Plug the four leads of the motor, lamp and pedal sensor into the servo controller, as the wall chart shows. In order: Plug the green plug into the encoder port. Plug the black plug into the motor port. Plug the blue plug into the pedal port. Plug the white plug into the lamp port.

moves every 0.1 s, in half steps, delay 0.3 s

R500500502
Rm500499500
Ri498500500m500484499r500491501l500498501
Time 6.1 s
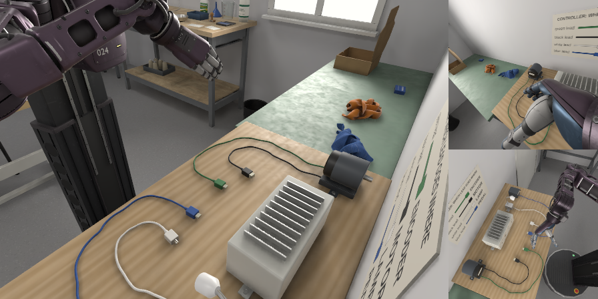C536 R488550408507563577590529468081t513490603i518589604m503590605r489590602l476588586e420537334

Ri496500500m500463488r500464495l502480506
Ri496500500m501453468r502446473l505455497
Ri497500500m502464463r502457456l506448473
Rm501484473r502480463l503468461
Rl502489470
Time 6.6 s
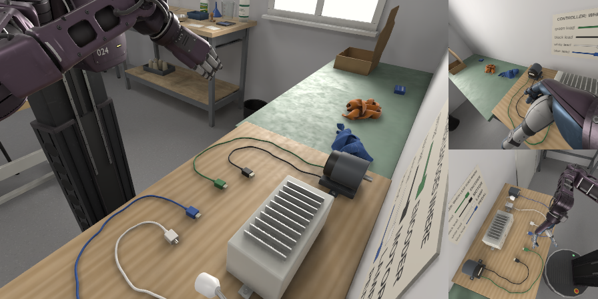C536 R488550408507563577590529468073t513490603i515589604m503562599r489566601l477576590e420537334

Rm500499495l500500486
Rt500501500i500499500m500500496r500500495l501500495
R501502504498498498500t500512501i500489501
R503508506493492493500t500514501i500486501
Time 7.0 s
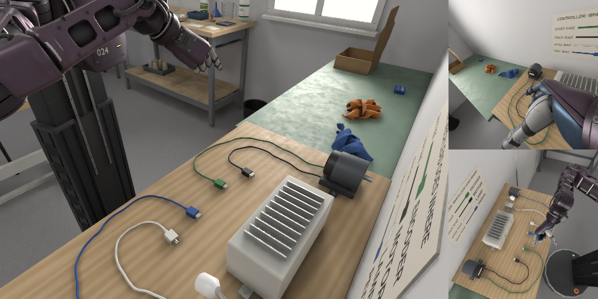C536 R488550408507563577590529468061t513489603i513589604m505537566r491533560l482532554e420537334

R509518507488484486500t500514501i500485501
R515528508480474477500t500512500i500487500
R518538510476468471500t500507500i500492500
R519544507471466468500t501524497i501477497m501500498r500501498l500500498
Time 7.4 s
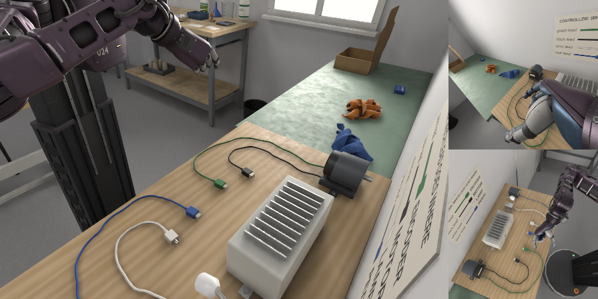C536 R489551408506566575592525470043t513501604i513577605m505537563r491533556l482533550e420537334

R519548505469468466500t500507500i500493500m501500500r500501500l500500499
R519550503469468466500t501522495i502480495m500500498r500500498l500501499
R518550501469470466500t499491501i499511501m500500501r500500501l500500501
R516550500467472466500
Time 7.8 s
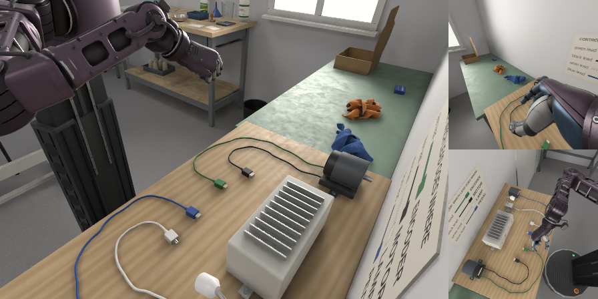C536 R492560409505577563600501490016t513518604i513558605m505537562r492534554l482533549e421542335

R516554500467476468500
R516556496465476469500
R513556494463478469500i500501500
R509558493464480471500
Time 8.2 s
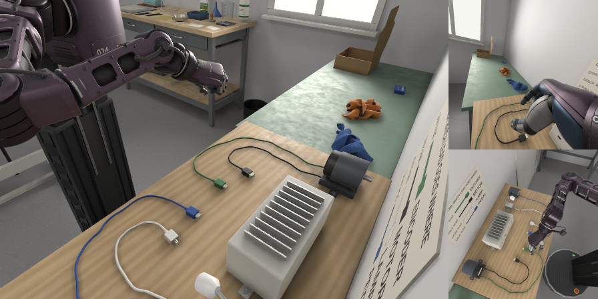C536 R496571408514588546596477514022t512515605i513564605m505537562r492534555l482533550e421547337

R507560489462482471500e492518503
R506560487460482473500
R502562486458484476500
R500564484458484478500
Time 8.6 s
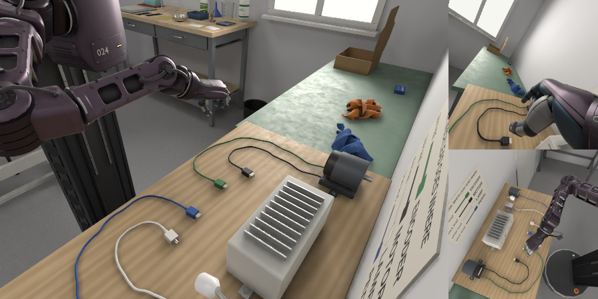C536 R500583405528593526586464536027t512512605i512566605m505537562r492534555l482533550e420552338

R495566482457484480500
R491566481455486482500
R485568480453486484500
R481570479452486489500
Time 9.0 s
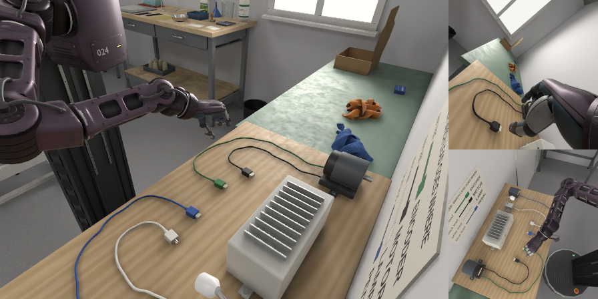C536 R501596401542591502574464557027t512512605i512566605m505537562r492534555l482533550e419557339

R477566479452486491500
R475562481457488494500
R475552483463490495500
R478540487469490498500
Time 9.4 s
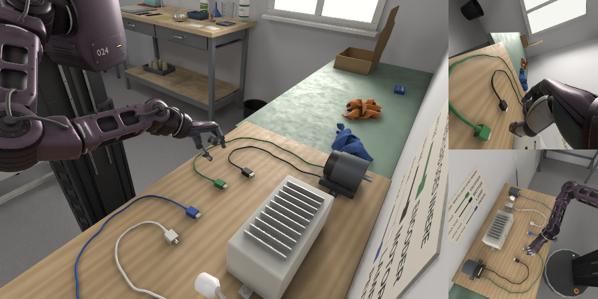C536 R498610395552583478564479574027t512512605i512566605m505537562r492534555l482533550e416562340

R485526492480494499500
R492514497488498500500
R496506501
hold
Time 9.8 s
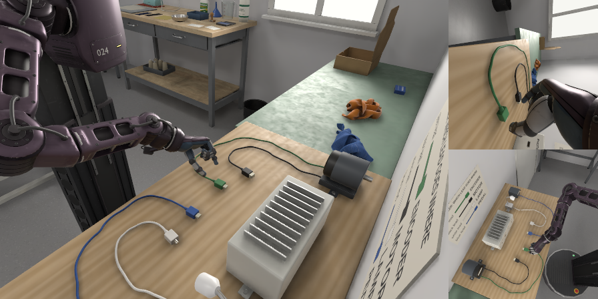C536 R493620391557573463557497582027t512512605i512566605m505537562r492534555l482533550e413566342

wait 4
R501498504
hold
hold
R502502502t500502500i500499500
R507508503t501506499i501495499
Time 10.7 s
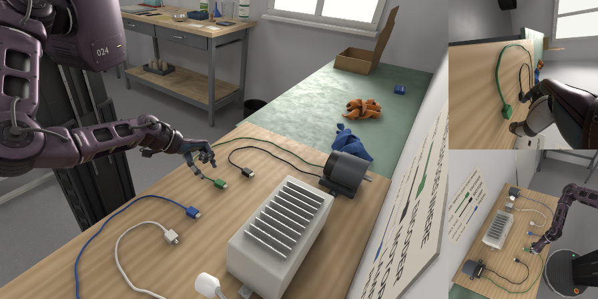C536 R492621391557572460557500582027t512512605i512566605m505537562r492534555l482533550e413567342

R513516504500498500500t502522496i502480496m500500498r500500498l500500499
R522528501t501507499i501493499m499500500r500499500l501500500
R528538496t501521494i502481495m500500498r500500498l500501498
R525536494t499491502i499509502m500500501r500500501l500500501
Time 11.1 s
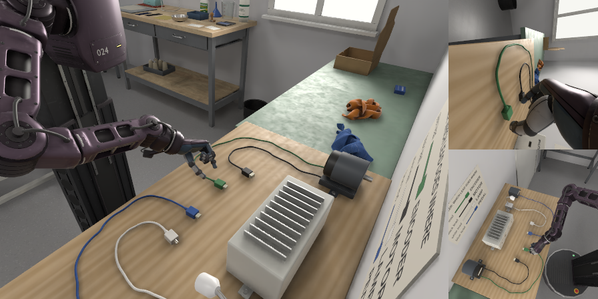C536 R493622391557572461557500582022t513516604i513563605m505537562r492534555l482533550e413567342

R519528493
R511518494t499485503
R506510497e508498501
R502504500t500498500e506496499
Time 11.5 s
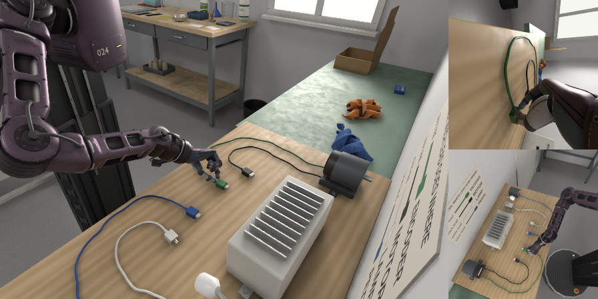C536 R499630390557572461557500582011t513523604i513557605m505537562r492534555l482533550e417571346

hold
R500500502
hold
hold
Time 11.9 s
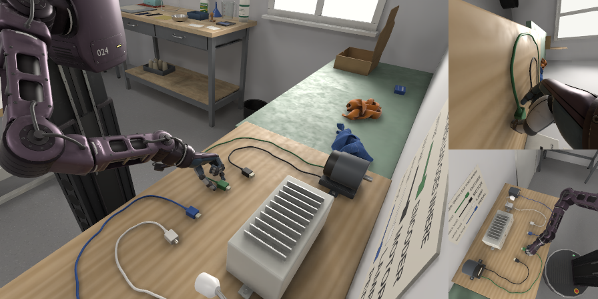C536 R500631389557572461557500582020t512517604i513562605m505537562r492534555l482533550e418571346

R508498497498500500500t500506500i500496500
R513498492
R511498494i500496500
Rt500504500i500496500
Rt500504500i500496500
Rt500504500i500496500
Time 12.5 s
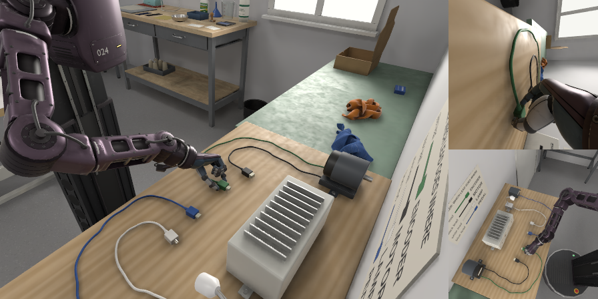C536 R501631388557572460557500582014t513522604i513559605m505537562r492534555l482533550e418570346

Rt500501500i500499500
Rt501511497i501489497m500500499r500500499l501500499
Rt502522491i503478491m500500497r500500497l501500498
Rt503529486i505471486
Rt503528487m500500497l501500498
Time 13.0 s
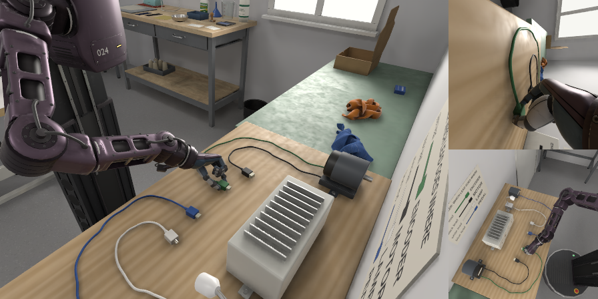C536 R502631388557572460557500582010t513524605i513556606m505537562r492534555l482533550e419570346

Rt503528487m500500497r500500498l501500498
Ri505471486r500500498
R502494502m500500497r500500498l500500498
R506488499
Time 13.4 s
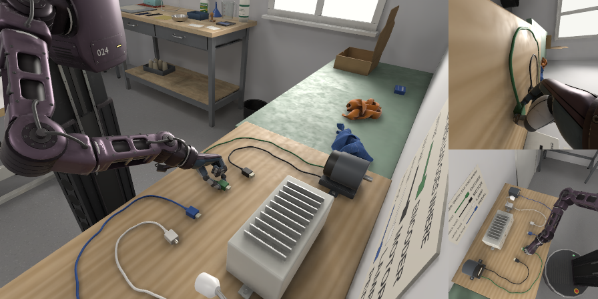C536 R502631388557572460557500582007t513526604i513555605m505537559r492534553l483533548e419570346

R515476494m500500498r500500498l500500498
R528464486500502500500m500500498r500500498
R545460477502504500500
R562466469502506500500
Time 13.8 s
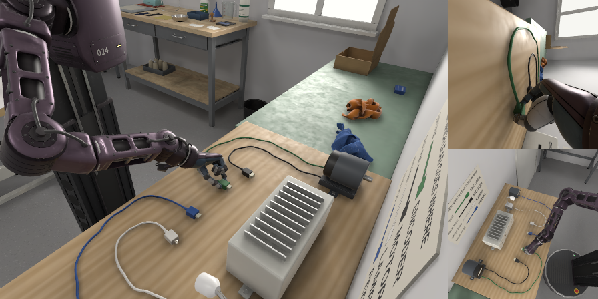C536 R503629387557572460557500582007t512526604i514555605m505537555r492534550l482533546e420569345

R572476463500508498500m500501499r500501499l500501499
R574484463502508498500
R564490467502506498500
R554494470500504500500
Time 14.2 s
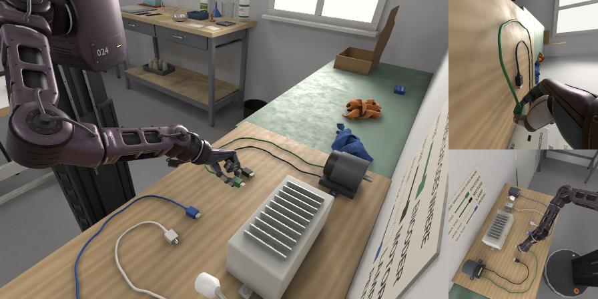C536 R513623381556572459559500581007t512526604i514555605m505537554r492533549l482533544e425564344

R541496476500502500500t505528487r499501499l500501499
R531496479
R520498487
R511498492
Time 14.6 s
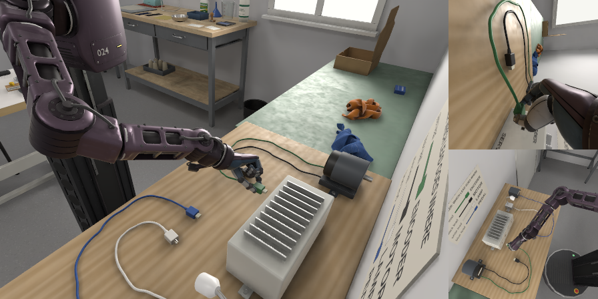C536 R526621374555572458562499578007t512526604i514555605m505538553r492534548l482534544e433560347

hold
hold
hold
hold
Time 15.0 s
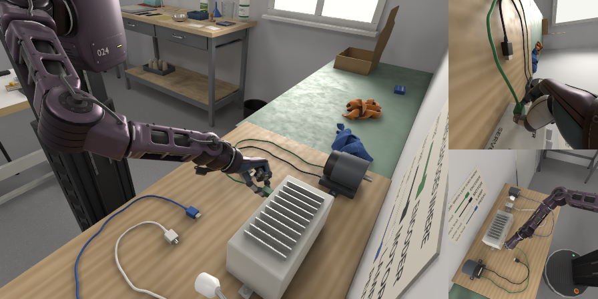C536 R530621371555572458563498578007t513526604i514555605m505538553r491535547l482535543e437558349

R500500500502502498500
R502500498503502495500
R504498497
R504498497
R506498497498498502500
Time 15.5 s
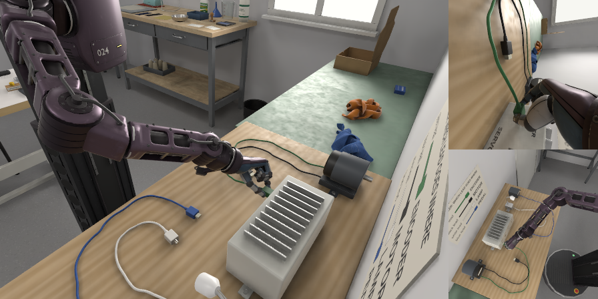C536 R530621371555572458563497578007t513526604i514555605m505538553r491535547l482535543e437559349

R506500497495494505500
R507500495493492505500
R509498493493492505500
R511498490493492505500
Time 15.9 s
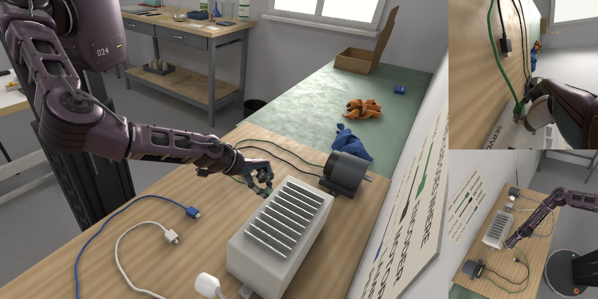C536 R531621370556572458562497578007t513526604i514554605m505538553r491535547l482535543e437559349

R512498488493490505500
R514500486493490505500
R516500484493492505500
R516500484491492505500t499527488r500501499
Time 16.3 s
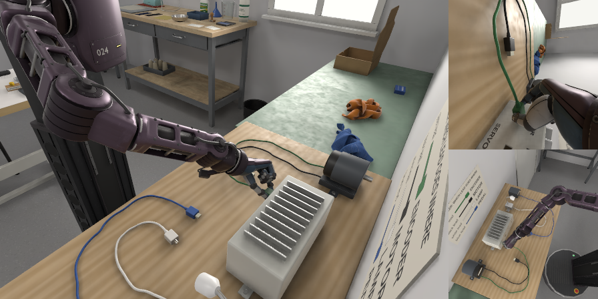C536 R532621369556572459557503582007t516527604i514555605m505538553r491535547l482535543e441553350

R518500481490494503500
hold
R510504486498500502500
hold
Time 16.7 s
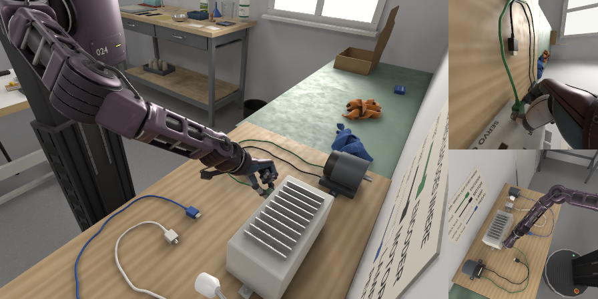C536 R533620369556572459551509586006t519527603i514555605m505538553r491536547l482535543e446547352

hold
hold
R507504493503510495500
R502504498509516491500
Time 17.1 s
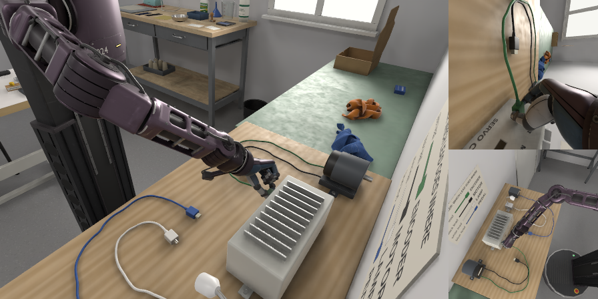C536 R533620368556572459549510586006t519527604i514555605m505538553r491536547l482535543e448545353

R498504500513518490500
R496502503511516490500t500528487i504472487
R496502503507512493500
hold
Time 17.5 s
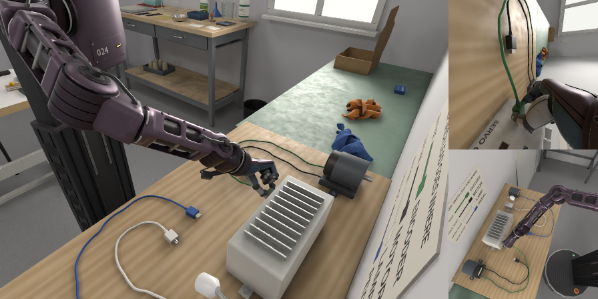C536 R533620368556572459555504583007t517527604i514555605m505538553r491536547l482535543e445549351

hold
Rt505528487
hold
Rt502515495i502485495
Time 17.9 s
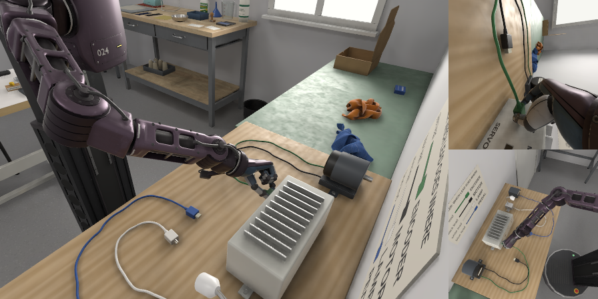C536 R533621369556572458561499579007t514527604i513555605m505538553r491536547l482535543e440556350

R502500500t499500500i500499500
R502498500t500498500i500502500
Rt500496500i500504500
R502494500t500488500i500510500m500499502r500500501l500500501
R498488502t499487500i500512500m500500505r500498505l501498502
R491478509t499490500i500507500m500500505r500499504l500499504
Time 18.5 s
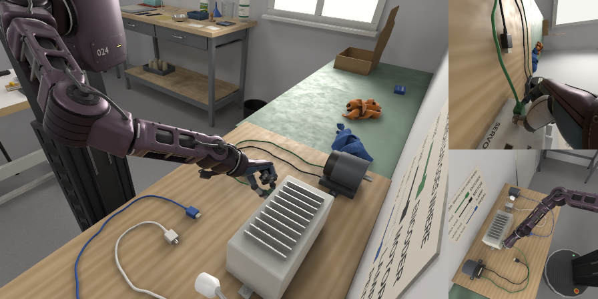C536 R533621368556572458561499579010t514525604i513557605m505538553r491536547l482535543e440556350

R486466518t499496500i500501500m500500505r500498504l500499503
R483462535m500499504r500500504
R475466554498504500500m500499504r500500504l500500501
R468478575498506500500l501500501e492516501
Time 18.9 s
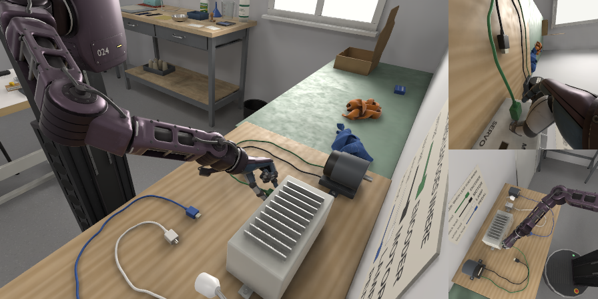C536 R532618369556572458561499579028t513512604i513568605m505537558r491534551l482533546e439555349

R464488590498510498500l501500501e498530512
R463500596498510498500l500500501
R463514596498510498500l500500501
R466530588498510498500l500500501
